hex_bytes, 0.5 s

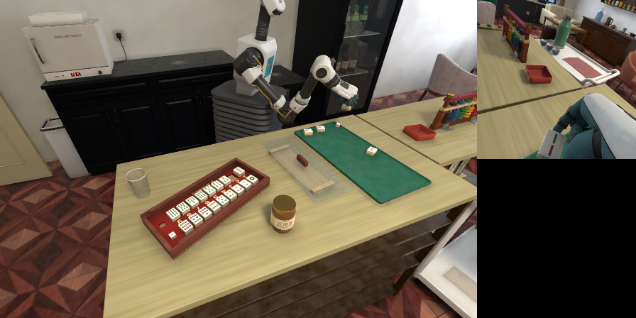R 489 465 1027, 27 93 24, 86 -12 -49, 21, tips 15 21 124, 14 70 125, 7 44 67, -10 40 60, -21 39 54. Base. Camera 611, -2 60 80, 100 3 0

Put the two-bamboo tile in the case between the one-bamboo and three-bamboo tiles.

4B1AA04BC6BF79B706EF98008008008008008008018017D48028107DE7FA8107E4800800800
